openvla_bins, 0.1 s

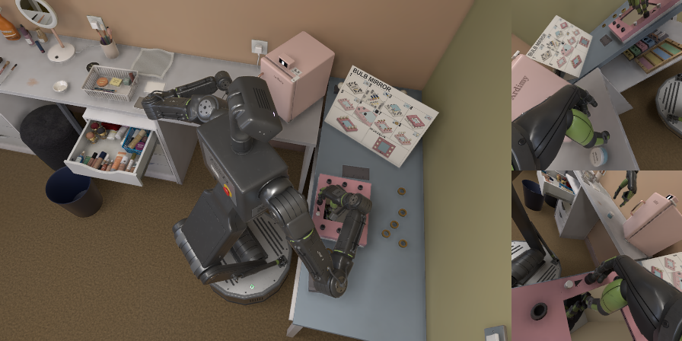R 293 136 1499, -6 45 89, -54 -76 35, 35, tips 15 22 124, 24 72 126, 6 72 125, -10 41 66, -21 39 59. L -31 -249 1637, 0 50 87, -99 -9 5, 37, tips 15 -12 124, 15 -82 125, 6 -44 74, -9 -41 66, -21 -39 60. Base. Camera 1441, 0 -49 -87

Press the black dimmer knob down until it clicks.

128 124 118 130 127 128 110 128 128 128 128 128 128 128 128 128 128 128 128 128 128 128 128 128 128 128 128 128 97 128 128 128 128 128 128 128 128 128 128 128 128 128 128 128 128 128 128
